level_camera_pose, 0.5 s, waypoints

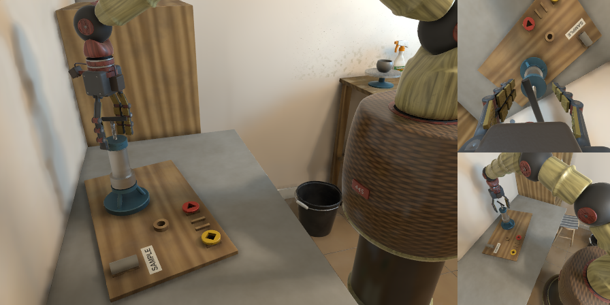R -310 362 807, 0 100 0, -27 0 -96, 86. Base. Camera 1441, -1 46 89, 100 2 0
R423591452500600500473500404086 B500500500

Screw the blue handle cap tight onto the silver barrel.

R423591452500600500473500404048
